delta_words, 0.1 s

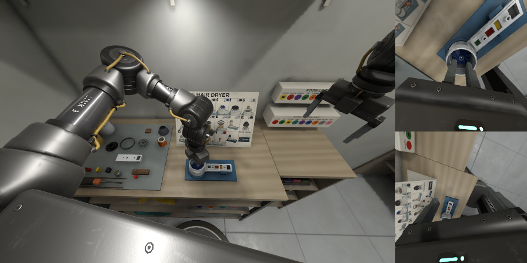R 396 300 281, 0 100 0, 52 0 -86, 110. L -3 547 292, 1 100 0, 54 0 -84, 21. Base. Camera 641, 0 76 65, 100 0 0

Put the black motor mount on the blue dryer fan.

R right 0 L left 24 up 27 away 8 tipaway 0 B500500500
